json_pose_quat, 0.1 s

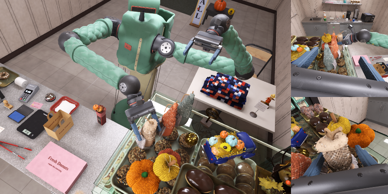R 853 455 649, 46 73 -50, 85 -53 0, 82. L 522 499 840, 93 -12 -35, -19 -97 -16, 110. Camera 1230 536 1313, -62 -20 -76, -45 89 12
{"right": {"position": [0.853, 0.455, 0.649], "rotation": [0.243, -0.759, -0.417, -0.437], "gripper": 0.082}, "left": {"position": [0.522, 0.499, 0.840], "rotation": [0.011, -0.814, 0.125, -0.568], "gripper": 0.110}}

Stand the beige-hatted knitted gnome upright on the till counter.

{"right": {"position": [0.853, 0.456, 0.649], "rotation": [0.240, -0.759, -0.419, -0.436], "gripper": 0.042}, "left": {"rotation": [0.011, -0.813, 0.125, -0.568]}}
